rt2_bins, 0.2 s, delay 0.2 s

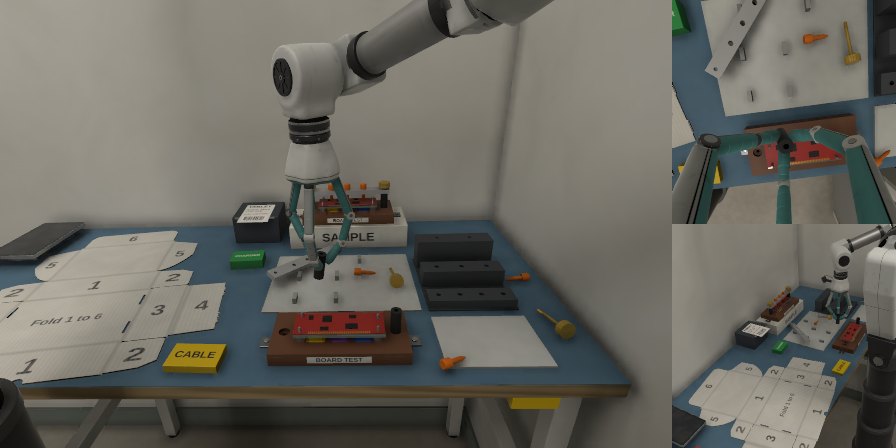R 332 -341 123, 3 -1 -100, -55 -84 -1, 13, tips 0 -12 199, 11 7 199, -12 7 199. Base. Camera -218 -435 435, 91 11 -41, 10 -99 -4

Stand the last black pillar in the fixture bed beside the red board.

0 120 135 115 129 130 123 255 128 128 128 128 127 128 128 128 128 128 128 128
